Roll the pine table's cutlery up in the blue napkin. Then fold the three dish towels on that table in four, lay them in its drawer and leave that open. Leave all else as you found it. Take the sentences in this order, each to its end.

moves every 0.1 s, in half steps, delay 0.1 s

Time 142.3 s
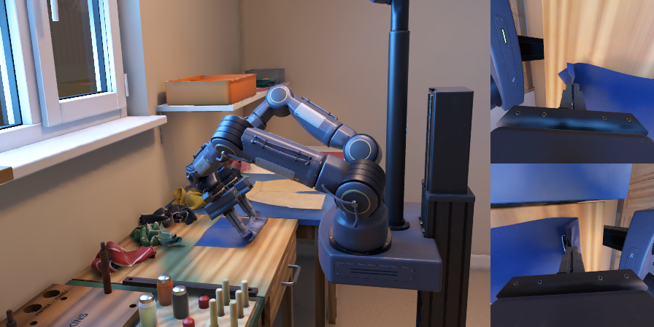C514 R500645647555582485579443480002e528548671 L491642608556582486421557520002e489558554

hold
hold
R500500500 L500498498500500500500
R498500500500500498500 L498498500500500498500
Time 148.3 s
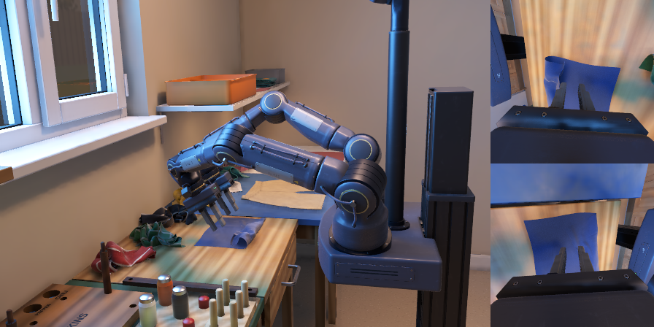C514 R482640652544589489586454478027e524550667 L472639613544589488414546522027e490561560

R486488502508500523500 L487492505506500523500
R490492499504500519500 L492494501506500519500
R494494499502500514500 L494494499504500515500
L496496500
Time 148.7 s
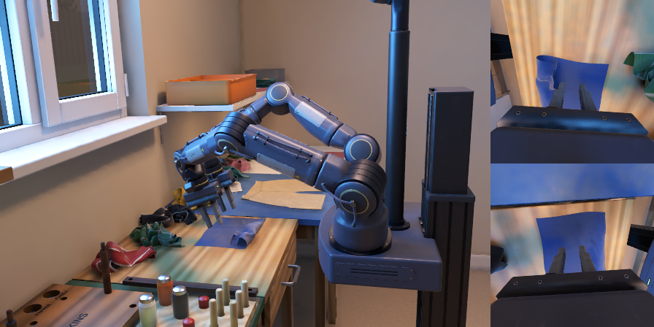C514 R479638652531595492592468477027e529544668 L469638614531595492408532523027e492554557

L500498500
hold
hold
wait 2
R496500502503500508503 L494500499501500508500
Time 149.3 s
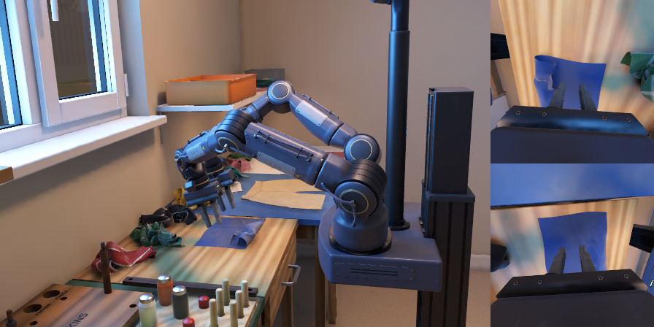C514 R479638652530595492592469477027e529544668 L469638614530595492408531523027e492554557

R487502505504500515500 L484504502504500515503
R479508508506500523500 L475510503508500523500
R475518511507500529500 L471518505509500529500
R475526509509502531500 L473524505509500529500
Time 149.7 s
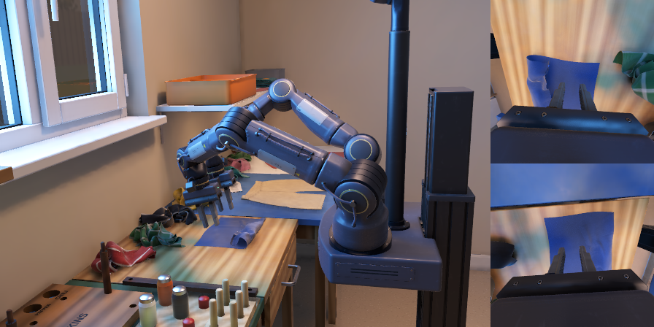C514 R475640654517598496595482476030e532541669 L465640615517598496405518524029e493550556

R481530506507502527500 L479530504505500525500e500498496
R488528501504500519500 L486530502504500519500
R496522500503500510500 L494522501503500512500
L498512500
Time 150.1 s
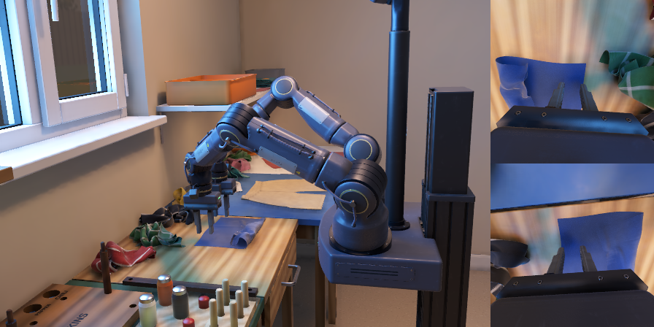C514 R472646655501600500597499475030e532540669 L461646616501600500403501525030e493550555

R502502498
hold
hold
R500502498 L502502498
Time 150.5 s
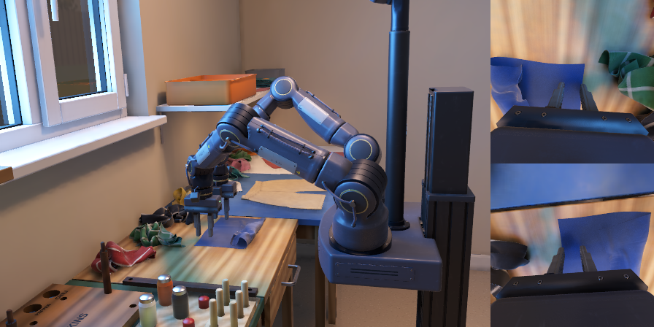C514 R472647655500600500597500475030e532540669 L460647616500600500403500525030e493550556

R500506500500498500500 L502506498
R500512500 L500512498
R502514498 L500516498
R502512498 L502514498
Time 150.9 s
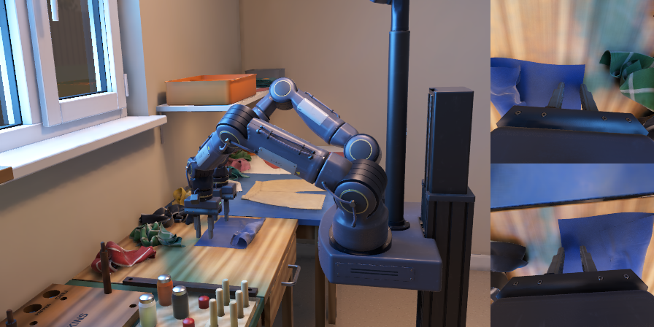C514 R472650655500600500597500476030e531542669 L460650616500600500403500525030e493552556

R500508498 L502508498
R500504498
hold
hold
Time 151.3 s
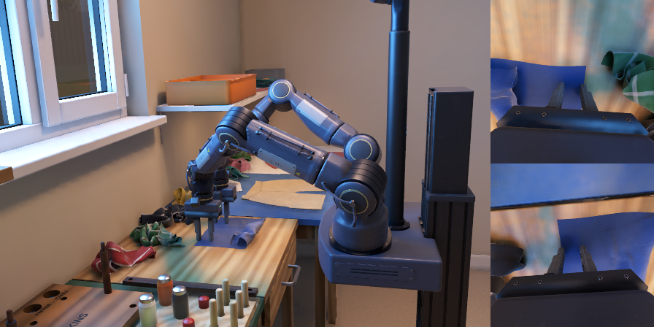C514 R471651655500600500597500476030e530542669 L460651616500600500403500525030e493552556

hold
R502500500 L502500498
R502502500 L502504498
R502504498 L500506498
R502506498500500500490 L500506498502500498490
R502504498500500500490 L502506498500500498490
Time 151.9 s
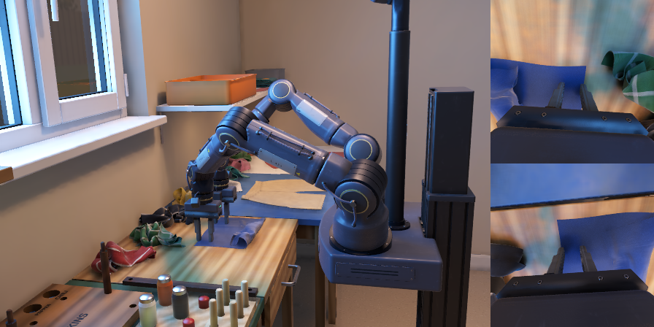C514 R471652655500600500597501476030e530543669 L460652616500600501403500525030e492552556

R502504498500500500490 L502506498500500500490
hold
R502504500500500498504 L502504496500500500503
hold
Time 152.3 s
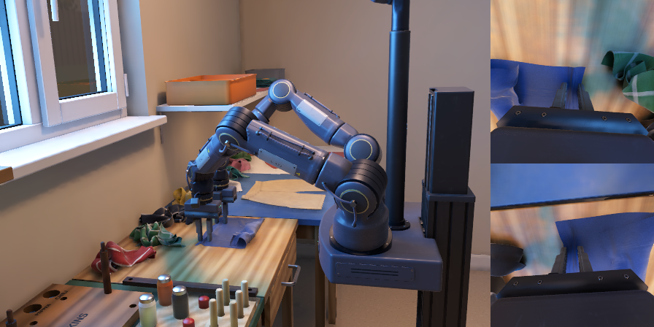C514 R471652655500600500597500476020e530543669 L460652616500600501403500525020e492552556

R502504498500500500497 L502504498500500500497
R502502498
hold
hold
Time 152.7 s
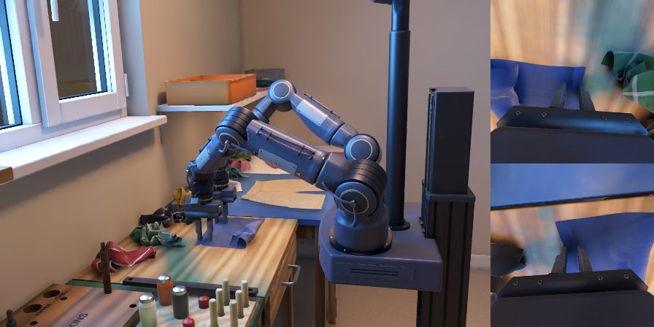C514 R471652655500600500597500476017e530543669 L460652616500600501403500525018e492552556

R504504498500500500493 L502504496500500500491
L502504496500500500491
R504502500 L500504498500500500504
hold
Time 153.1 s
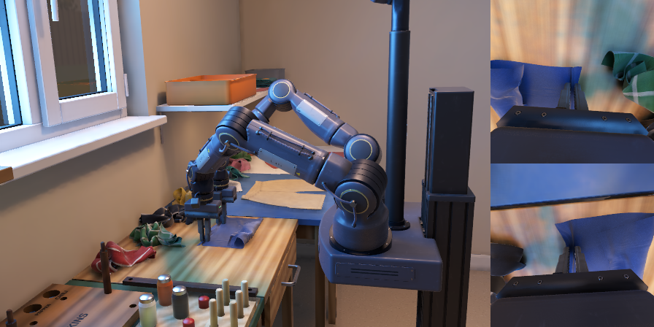C514 R471652655499600500597501476010e530542669 L460652616500600501403499525007e492552556

R502504500
hold
R502504500500500498495 L502504498500500500494
R502502500500500498495 L502504498498500500494
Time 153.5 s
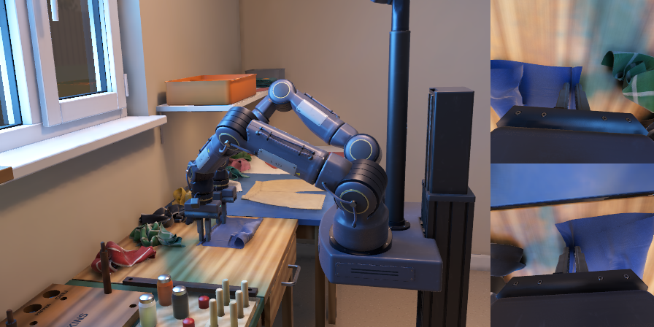C514 R471652655500600500597500476010e530543669 L460652616500600501403499525011e492552556

R502504498500500500495 L502504498498500500494
hold
hold
R504502498
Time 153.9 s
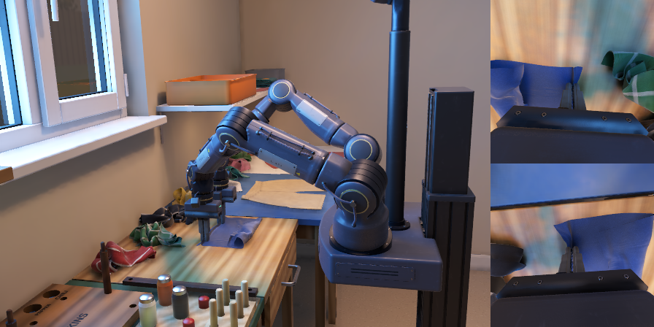C514 R471652655500600500597500476002e530543669 L460652616500600500403500525002e493552557

hold
hold
R502504500
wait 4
R502502498 L502506498
hold
R502504500
L502504498
hold
hold
hold
R502502498
hold
hold
R502504500
hold
hold
hold
R502502498
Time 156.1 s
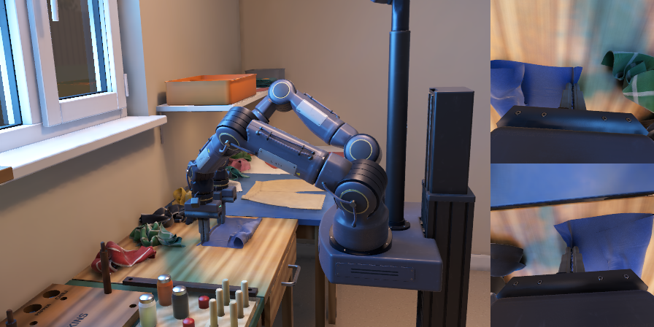C514 R471652655500600500597500476002e530543669 L460652616500600500403500525002e493552557

hold
R502504500
hold
hold
hold
R502502498
L502506498
R502504500
L502504498
hold
hold
hold
R502502498
hold
hold
R502504500
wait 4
R502502498 L502506498
hold
R502504500 L502504496
hold
hold
hold
R502498498 L502498498500500498500
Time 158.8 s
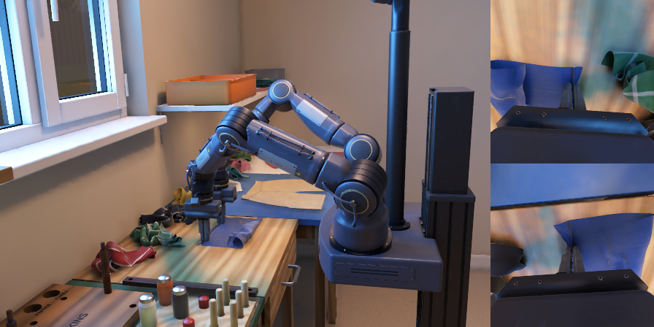C514 R471652655500600500597500476002e530543669 L460652616500600500403500525002e493552556

R504490498 L502492498
R506478497 L504480498
R506470497 L508472499
R509470495 L510470499502500502500
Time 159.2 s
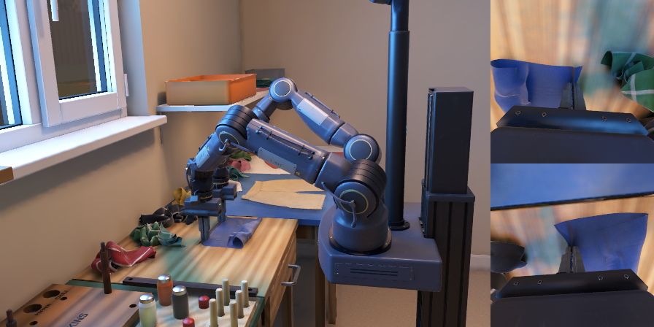C514 R472648655500600500597500476002e532540669 L461648616500600500403500525002e493550555

R511472495500500502500 L510472497
R513474495502500504500 L513472495502500504500
R513474495502500504500 L517474496501500506500
R513480495502500504500 L515480496501500506500
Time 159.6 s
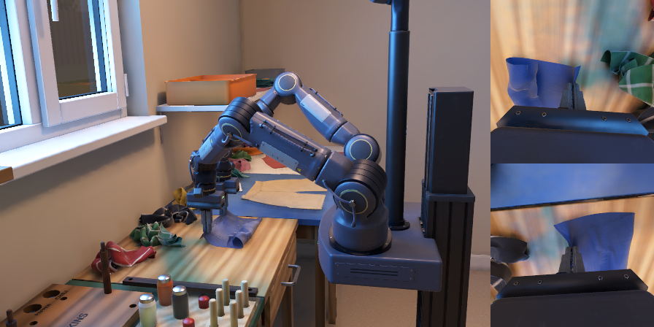C514 R474642654498600501597503476002e536535668 L464642615497600501403497525002e496544553

R510486497502500504500 L510486497
R506492499 L506492497500500502500
hold
hold
